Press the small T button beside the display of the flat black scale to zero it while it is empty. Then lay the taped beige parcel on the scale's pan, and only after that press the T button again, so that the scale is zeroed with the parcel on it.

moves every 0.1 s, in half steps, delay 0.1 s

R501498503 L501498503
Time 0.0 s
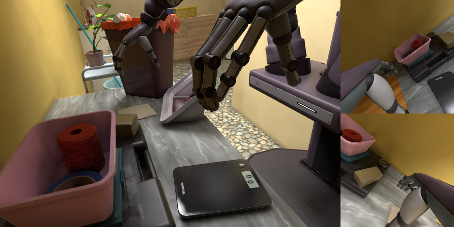C526 R466550442500600500403500474114t515476637i521609641m504609641r487610636l472611618e572455465 L524529321500600500596500526114t515524637i521391641m504391640r487390636l472389618e631450364

Lt508495502i500496499m500499500
Lt538472503i502482494m500491500r500495499l500499500
R502498501 Lt565435490i503471487m500467495r498482496l497494496
Lt558405465i505462476m500459490r497467489l494487491
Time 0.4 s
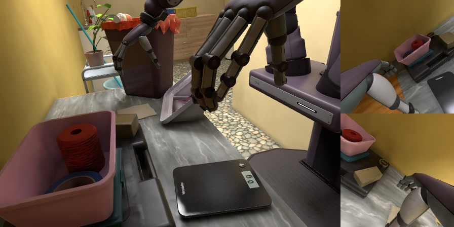C526 R466550442500600500404500474114t515476637i521609641m504609641r487610636l472611618e572455465 L524529321500600500596500526111t544506641i522377637m504383641r487386635l472389618e631450364

Lt513396448i503476483m500456478r495461480l490479483
Lt481426458i502488490m500475483l490480481
Lt474464480i501492492m500490491r498488490l494491491
Lt486490496i499500500m500502501r499495495l497496496
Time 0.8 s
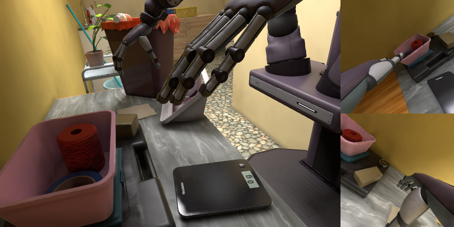C526 R466550442500600500404500474114t515476637i521609641m504609641r487610636l472611618e572455465 L524529321500600500596500526035t573389586i526346616m504333620r482344616l461369603e630450364

Lt496507506i491530522m499535521r500511509l499502501
Lt493525513i487572534m500592519r503561526l502529515
Lt482542512i491589522m502618471r507612499l511579508
Lt467551500i499574504m503584439r508603448l516591467
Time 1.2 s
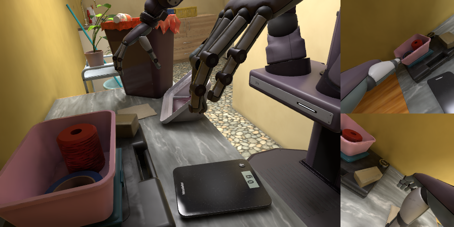C526 R466550442500600500404500474114t515476637i521609641m504609641r487610636l472611618e572455465 L524529321500600500596500526000t562395594i516380639m503381643r483366631l460379611e630450364

Lt469543494i502537496m503531448r507553434l513558446
L502498501t479523494i501514496
Lt491510495i500505498m500500495l502501487
Rt500501500i500499500m500499500r500499500l500499500 Lt496504497i500505498m500500498r500500497l501499494
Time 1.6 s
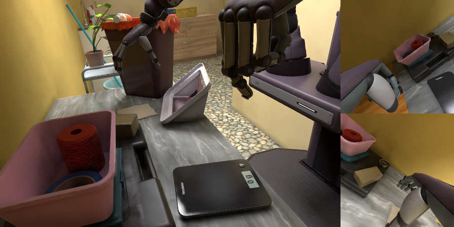C526 R466550442500600500404500474114t515476637i521609641m504609641r487610636l472611618e572455465 L524529321500600500596500526000t524450592i515454642m507465581r492468572l477470568e631450364

R499500493499494502500t500504502i500495500m500495500r500495500l500496502 L504508515500506500500i500503499l501499495
R494502475501484503500t500506502l501496502 L511524535498518499500l500499496
R488504462503474503500t500506502i500495500m500495500r500495500l501495502 L516540557497530497500l500499499
R488506453503466503500i500499500m501500500r500495500l500496501 L518552572497540497500
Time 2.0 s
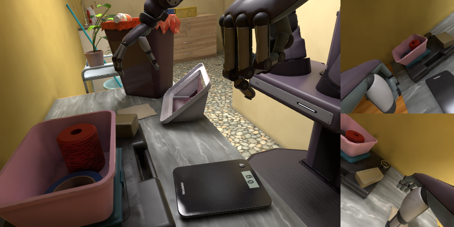C526 R466551440500600500404500471111t515479639i521605641m504605641r487606636l472608620e572456465 L525530322500600500597500523000t522453590i515457641m507465580r492468570l478469563e631450365

R488506453503464503500t500509503i500496501m500498500 L520556577498546495500
R487504455502462505500t500501500i500499500m500499500 L520558577498548495500
R488504458502462505500t500508502i500494500m500496500 L519554574498548495500
R488504458502462505500t500518503i500489500m500494500 L520554573498548495500
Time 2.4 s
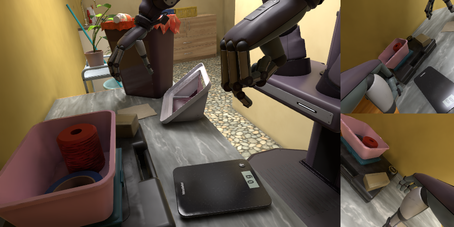C526 R463552432497600503413499451101t515486641i521601641m504603641r488601636l472604621e566457469 L528540335503600498600497496000t522454590i515457641m507465580r492468570l478468563e632450365

R489504460502464505500t500497499i500501500m499500500 L519552570498550495500
R489504460502464505500t500499499i500499500m500498500 L520550568498550495500
R491504461502464505500t500487496i500506499m500501500 L519548565497550492500
R491504461502462505500t500493498 L519548565497548492500
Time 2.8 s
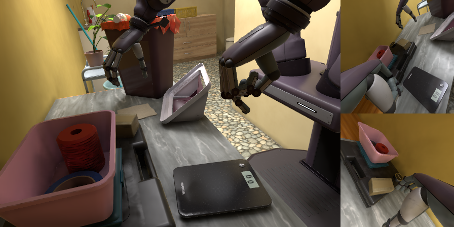C526 R461553425494600504425498434092t515491642i521597641m504599641r488601636l472604621e561460473 L531549346505600495595494469000t522454590i515457641m507465580r492468570l478468563e630450365

R490504463502462505500 L518548567498548495500
R490504463502464505500i500501500m500501500 L518550567498548495500
R490506463503464503500 L519550565498550495500
R491506461503464503500 L518554563498550495500
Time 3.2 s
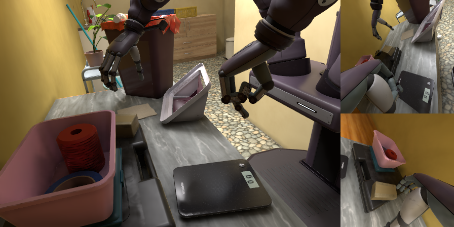C526 R459554419490599504441497420102t515484640i521601640m504600641r488601636l472604621e554463476 L534557356507599491583490445000t522454590i515457641m507465580r492468570l478468563e626451364

R488506462503462503500 L517558560498550495500
R489508460502462505500 L518566558499548493500
R488510462502462505500 L516572553499548493500
R489514460502464505500 L514580548498548495500
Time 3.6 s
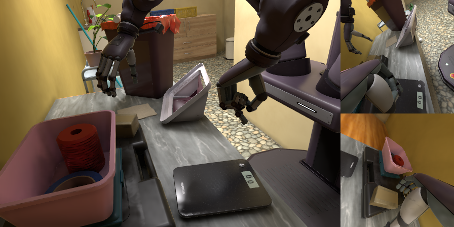C526 R457555412487599504459498409102t515484640i521601640m504600641r488601636l472604621e548469477 L537567366507599488564486425000t522454590i515457641m507465580r492468570l478468563e619452362

R487516459503464503500 L513592541498548495500
R487520459503464503500 L509604535498546495500
R487528461503466503500 L507610523497536497500
R485536465503470503500 L505610513499522497500
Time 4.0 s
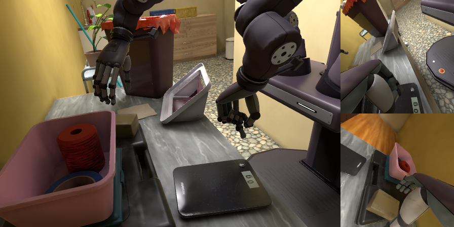C526 R455558406485599503476499403102t515484640i521601640m504600641r488601636l472604621e541476476 L538580371507599485545484412000t522454590i515457641m507465580r492468570l478468563e608457359

R488540473501478503500 L504596506
R489540484 L503578503
R494530495 L501552503
R498518499
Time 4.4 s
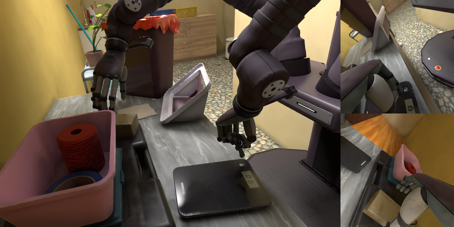C526 R452565401483599502490500400102t515484640i521601640m504600641r488601636l472604621e536484473 L539598373507599484535483408000t522454590i515457641m507465580r492468570l478468563e596465354

L502510501
hold
hold
hold
hold
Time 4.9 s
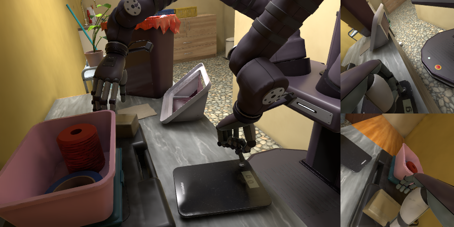C526 R452567401483599502490500400102t515484640i521601640m504600641r488601636l472604621e535485473 L539600373507599484536483408000t522454590i515457641m507465580r492468570l478468563e594467353

hold
R501496503 L501496503
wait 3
Rt500501500i500498500m500499500r500499500l500499500 L502498501
Rt500505500i500494500m500495500r500495500l500495500 L503500503
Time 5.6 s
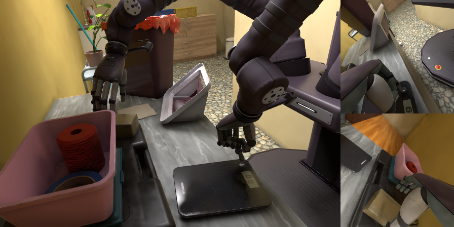C526 R452566401483599502490500400102t515484640i521601640m504600641r488601636l472604621e535485473 L539600373507599484536483408000t522454590i515457641m507465580r492468570l478468563e594467353

L503504503
Rt500504500i500495500m500495500r500495500l500496500 L502510505
Rt500501500i500499500m500499500r500496500l500497500 L503512503
Rt500508502i500494501m500498500 L503514503
